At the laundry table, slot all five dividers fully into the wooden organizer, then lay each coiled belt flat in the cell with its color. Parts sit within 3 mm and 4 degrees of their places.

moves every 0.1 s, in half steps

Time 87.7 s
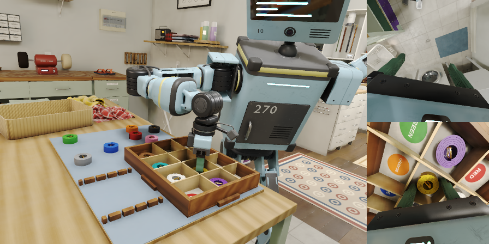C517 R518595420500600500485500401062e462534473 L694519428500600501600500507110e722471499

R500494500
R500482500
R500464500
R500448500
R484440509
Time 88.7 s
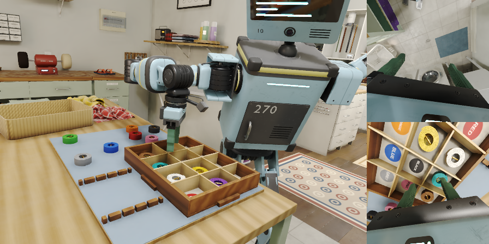C517 R493578432500600500480500402062e456528495 L694519428500600501600500507110e722471499

R380502555500508500500e491504611
R380502555500508500500e501504602
R380500553500508500500
R380502553502508500500
R380500553500506500500
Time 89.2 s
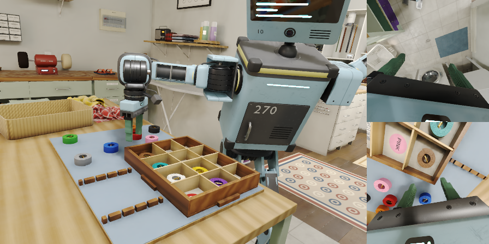C517 R459578447500600500473500404062e456528522 L694519428500600501600500507110e722471499

R380500553500506502500e510500550
R380502555500508502500e510504540
R380502553500508500500e507500526
R380502553500508500500e505500514
R382500551500506502500e502500506
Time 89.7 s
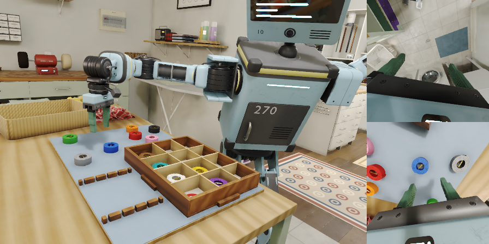C517 R426578462500600500466500406062e458528532 L694519428500600501600500507110e722472499

R380500553500506502500e498500492
R380500551500508502500e495498480
R390516547500508502500e491502468
R410538536500506502500
R439550523
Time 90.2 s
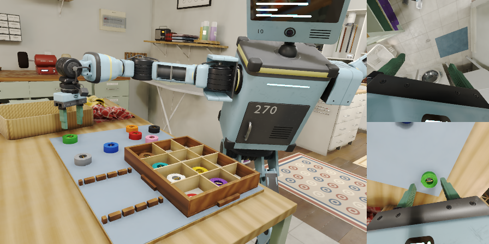C517 R397584476500600500460500408062e457528526 L694519428500600501600500507110e722471499

R472546509
R492532498
R500516496
R502506498
hold
